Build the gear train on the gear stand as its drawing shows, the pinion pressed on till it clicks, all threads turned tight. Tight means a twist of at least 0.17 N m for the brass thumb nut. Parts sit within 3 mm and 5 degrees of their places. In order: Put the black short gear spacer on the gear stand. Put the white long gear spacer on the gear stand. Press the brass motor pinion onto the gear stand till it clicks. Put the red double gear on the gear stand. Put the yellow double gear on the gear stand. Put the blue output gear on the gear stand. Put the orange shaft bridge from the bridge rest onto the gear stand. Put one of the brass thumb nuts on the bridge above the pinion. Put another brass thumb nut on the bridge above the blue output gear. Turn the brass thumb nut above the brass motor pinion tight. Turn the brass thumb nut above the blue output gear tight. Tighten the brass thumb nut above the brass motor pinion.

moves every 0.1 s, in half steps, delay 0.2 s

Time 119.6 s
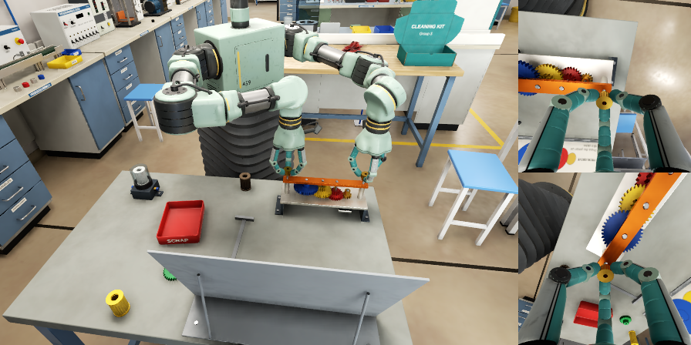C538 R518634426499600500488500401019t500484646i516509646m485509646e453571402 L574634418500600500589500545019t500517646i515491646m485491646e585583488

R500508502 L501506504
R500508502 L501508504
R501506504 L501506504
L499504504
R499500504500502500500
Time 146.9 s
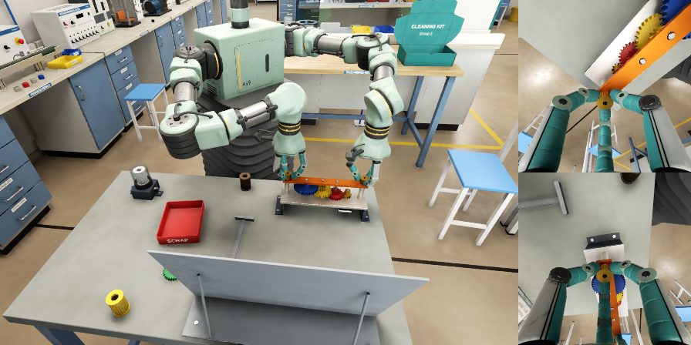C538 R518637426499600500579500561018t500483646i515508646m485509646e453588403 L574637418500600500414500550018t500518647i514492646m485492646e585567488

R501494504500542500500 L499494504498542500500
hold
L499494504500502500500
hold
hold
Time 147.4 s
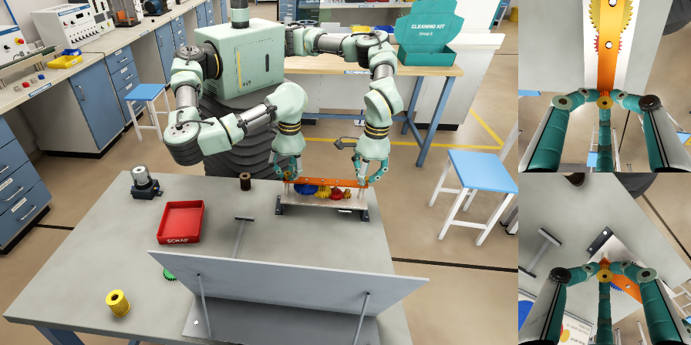C538 R518637426499600500600501507018t500483646i515508646m485509646e454592404 L574637418500600500456500590018t500518647i515492646m485492646e585565488

hold
hold
R501492504 L499492504
L499490504
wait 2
R501492504500496500500t500510495i488493493m512493494 L499492504500496500500t500490495i488507494m513506493
R501492504500490500500t500501500i499500500m501500500 L499492504500490500500t500500499i499500500m501500500
R501494504500470500500t500499500i501501500m499501500 L499492504500470500500t500501500i501499500m499499500
R501494504500448498500t500498500i502501500m498502500 L499494504500448498500t500502500i502499500m498499500
R498496502500418500500t500497499i503502499m498502499 L499496504500418498500t500503500i503498499m497499499
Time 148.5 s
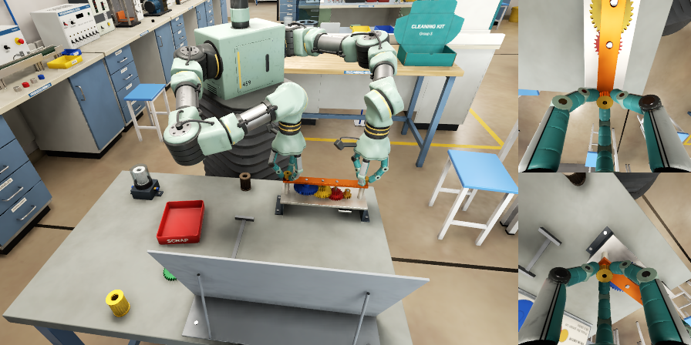C538 R518637426499600500600501510020t500482647i515509647m483509647e454592404 L574637418500600501453499589020t500519647i516491647m485491647e584565488

R498498502500394500500m498502499e499474496 L499500504500394500500t500503500
R500498502500378500500 L501500504500380500500
R500498502500374500500t500499500i502501500m499500500 L501500504500376500500m498499500
R500496502500374500500t500499500 L501498504500376500500m499499500
R499498504500374500500i501500501m500500501 L499498504498374500500i501500501e502518498
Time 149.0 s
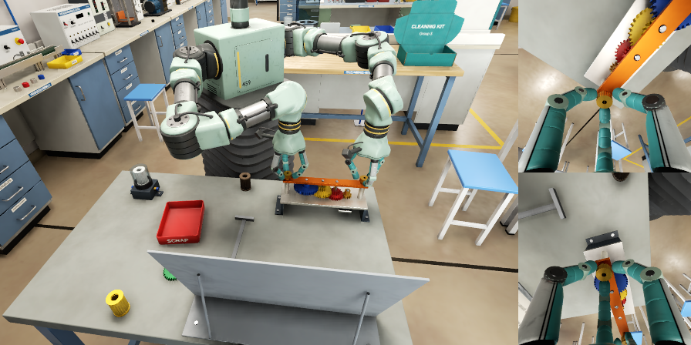C538 R518637426500600500573500568028t500478646i518511646m481511646e453587403 L573637418500600500410500543028t500522647i519489646m481490646e584566487

R499498504500374500500 L499496504498374500500
R499498504500372500500 L501496504500374500500
R500496502500372500500 L501498504500374500500
R500496502500372500500 L501498504500374500500
R500496502500374500500 L499498504500376500500
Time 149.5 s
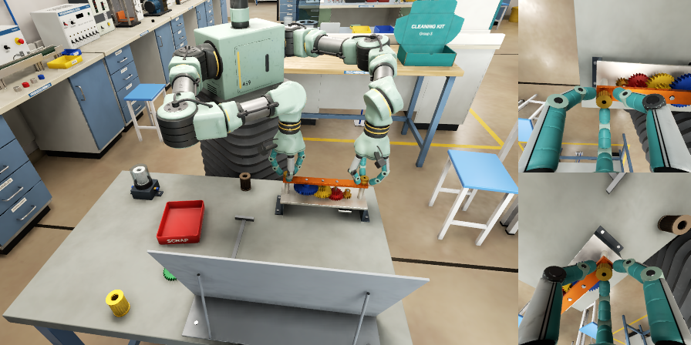C538 R518637426500600500482500598029t500477646i520511647m480511647e453578402 L573636418500600500414500448029t500523647i520489647m480489646e585568488

R498496502500374500500 L499496504500376500500e497520494
R498496502500374500500 L499498504500374500500
R498498502500374502500 L499498504500374500500
R501498504500374502500 L500498502500374500500
R501498504500372500500 L500496502502376500500
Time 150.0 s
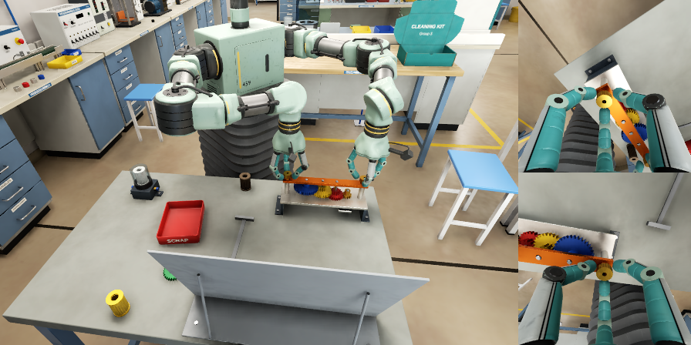C538 R518637426500600500408500538029t500477646i520511647m480511647e453571402 L573637418500600500496500400029t500523647i520489647m480489646e586571488

R500496502502372500500 L498498502500376500500
R500496502502372500500 L499498504500374500500
R500496502500374500500e507484503 L499498504500374500500e495524497
R499498504500374500500 L501496504500374500500
R498498502500374500500 L499498504500376500500
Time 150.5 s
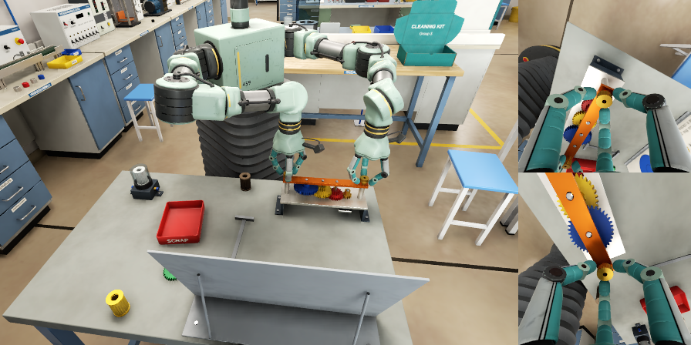C538 R518637426499600500418500443029t500477646i520511647m480511647e454564403 L573637418500600500581500441029t500523647i520489647m480489646e586574488

R500498502500372500500 L501498504500376500500
R501498504502372500500 L499498504500374500500
R501496504502374500500 L499498504500374500500
R498496502500374500500 L498496502500374500500
R500496502500374500500 L498496502500376500500
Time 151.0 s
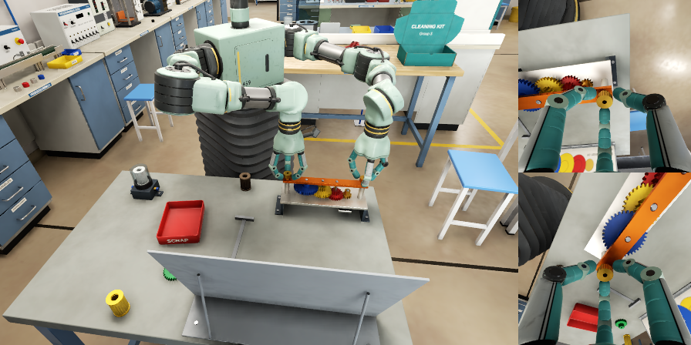C538 R518637426500600500504500400029t500477646i520511647m480511647e454560404 L574637418500600500594500535029t500523647i520489647m480489646e586579488

R498498502500372500500 L499498504500374500500e491526494
R500498502500380500500 L501498504500382500500
R500498502500418500500 L501498504500418500500
R501496504500460500500
L498496502500490500500
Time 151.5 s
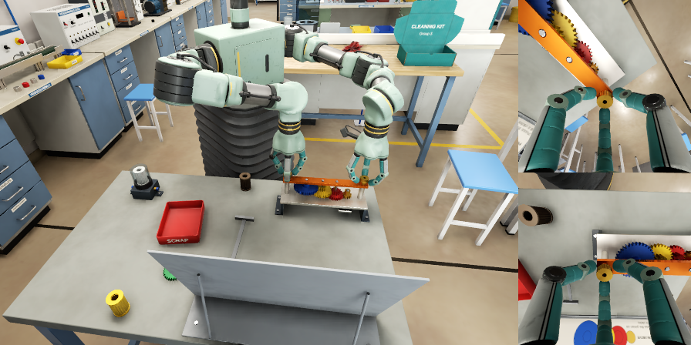C538 R518637426500600500585500448029t500477646i520511647m480511647e455555405 L573637418500600500523500597029t500523647i520489647m480489646e586583488

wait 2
R498498502
L501498504
R498500502
R498502500 L503500504
hold
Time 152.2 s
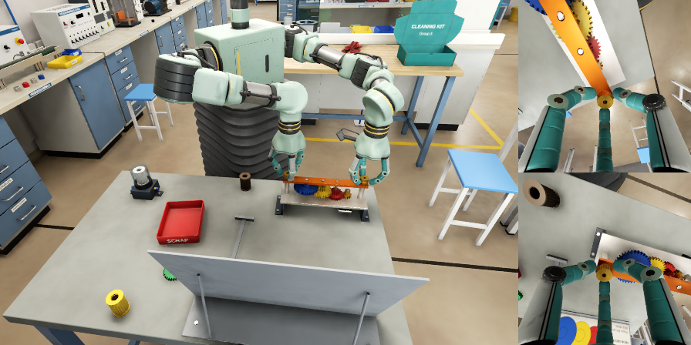C538 R518637426500600500593500464029t500477646i520511647m480511647e455554405 L573637418500600500506500600029t500523647i520489647m480489646e585584488

L501500504
hold
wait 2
Rt500504500i495497500m505497500 Lt500495500i495502500m504502500
hold
Rt500504501i495497500m505497500 Lt500494500i495503500m504502500
